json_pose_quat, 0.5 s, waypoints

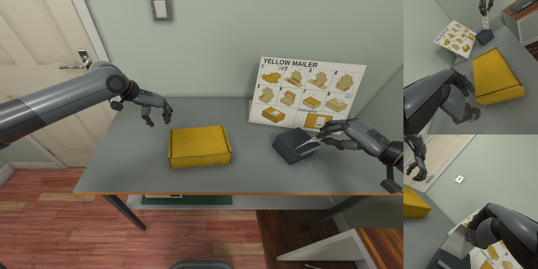R 470 -384 178, 57 30 -76, 67 36 65, 0, tips 17 42 123, 24 53 125, 6 55 124, -13 51 120. L 574 159 151, 1 1 -100, -43 90 1, 38, tips 17 -20 124, 26 -74 125, 6 -74 124, -15 -74 121. Base. Head 0 47. Camera 130 0 555, 68 0 -73, 0 -100 0
{"right": {"position": [0.470, -0.384, 0.178], "rotation": [0.180, 0.483, 0.805, 0.293], "gripper": 0.000, "thumb": [0.017, 0.042, 0.123], "index": [0.024, 0.053, 0.125], "middle": [0.006, 0.055, 0.124], "ring": [-0.013, 0.051, 0.120]}, "left": {"position": [0.574, 0.159, 0.151], "rotation": [0.005, -0.219, 0.976, 0.004], "gripper": 0.038, "thumb": [0.017, -0.020, 0.124], "index": [0.026, -0.074, 0.125], "middle": [0.006, -0.074, 0.124], "ring": [-0.015, -0.074, 0.121]}, "base": [0.000, 0.000, 0.000], "head": [0.000, 0.820]}

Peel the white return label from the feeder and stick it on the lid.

{"right": {"position": [0.490, -0.274, 0.200], "rotation": [0.132, 0.465, 0.845, 0.231], "thumb": [0.018, 0.053, 0.119], "index": [0.023, 0.045, 0.121], "middle": [0.006, 0.052, 0.122]}}
